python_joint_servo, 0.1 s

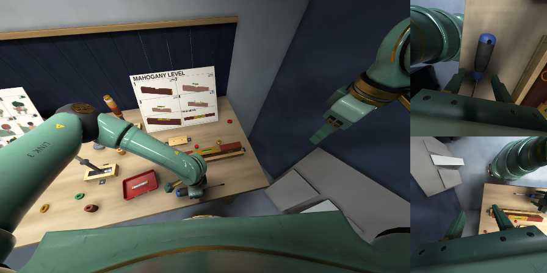R joints 120 80 -104 135 142 -119 68, 304 -332 341, 0 -2 -100, -46 89 -2, 60. L joints 78 10 -123 110 82 -75 -129, 267 25 41, 0 -1 -100, 99 13 0, 59. Torso joints 442. Base. Head -4 54. Camera 108 -5 629, 58 -4 -81, -6 -100 0
right.servo_j([2.101, 1.398, -1.816, 2.351, 2.483, -2.084, 1.187])
right.gripper.move(0.060)
left.servo_j([1.362, 0.173, -2.141, 1.927, 1.432, -1.315, -2.260])
left.gripper.move(0.059)
torso.move(0.442)
base.move(0.000, 0.000, 0.000)
head.move(-0.063, 0.950)

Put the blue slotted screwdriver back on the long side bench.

left.servo_j([1.461, 0.188, -2.107, 2.026, 1.524, -1.353, -2.221])
left.gripper.move(0.079)
head.move(-0.064, 0.949)
